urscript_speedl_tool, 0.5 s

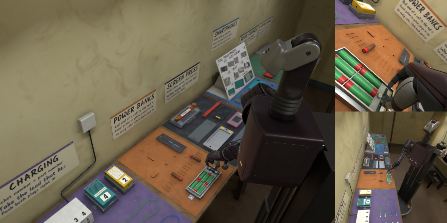R 233 999 828, 0 100 0, -77 0 64, 11, tips 13 22 104, 13 57 105, 6 36 62, -8 34 56, -18 33 50. Base. Camera 1885, 1 62 79, 100 -2 0

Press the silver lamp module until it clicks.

speedl(in_tool([0.001, -0.001, 0.011, 0.00, 0.00, 0.00]), a=5)
rq_move(246)
set_thumb([-0.001, 0.013, -0.001])
set_index([0.000, -0.014, 0.000])
set_middle([0.000, 0.000, 0.000])
set_ring([0.000, 0.000, 0.000])
set_little([0.000, 0.000, 0.000])
set_base([0.000, 0.000, 0.000])
